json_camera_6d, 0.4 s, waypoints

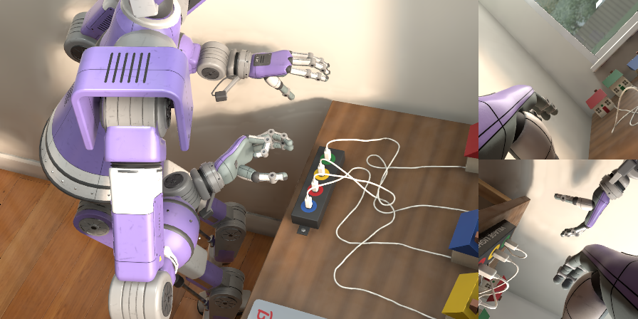R 91 1 1439, 97 6 -25, 19 -84 51, 60, tips 15 9 124, 24 84 125, 6 84 125, -10 40 66. L 154 -169 1616, 80 39 45, -58 32 75, 96, tips 15 12 123, 21 -106 124, 4 -107 125, -13 -107 122. Base. Camera 1260, -15 -63 -76
{"right": {"position": [0.091, 0.001, 1.439], "rotation": [0.179, 0.543, 0.820, 0.187, -0.838, 0.514], "gripper": 0.060, "thumb": [0.015, 0.009, 0.124], "index": [0.024, 0.084, 0.125], "middle": [0.006, 0.084, 0.125], "ring": [-0.010, 0.040, 0.066]}, "left": {"position": [0.154, -0.169, 1.616], "rotation": [-0.151, 0.862, -0.484, -0.579, 0.319, 0.750], "gripper": 0.096, "thumb": [0.015, 0.012, 0.123], "index": [0.021, -0.106, 0.124], "middle": [0.004, -0.107, 0.125], "ring": [-0.013, -0.107, 0.122]}, "base": [0.000, 0.000, 0.000]}

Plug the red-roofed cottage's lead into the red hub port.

{"done": true}
